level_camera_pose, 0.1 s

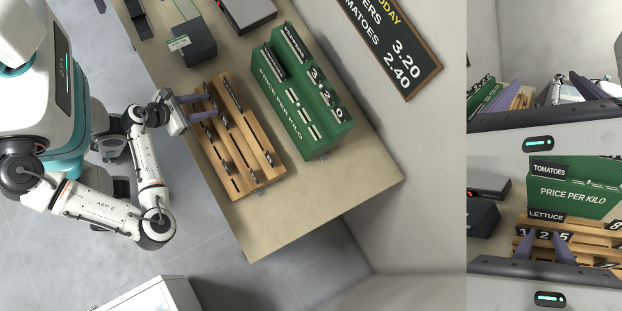R -55 1220 492, 72 58 38, 47 0 -88, 47. L -199 796 558, 42 20 -88, -81 -35 -47, 128. Base. Camera 1312, 1 96 27, 100 -2 0
R486805373572558538547500412047 L450699390542520412419465453128 B500500500

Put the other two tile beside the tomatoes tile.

R487806373
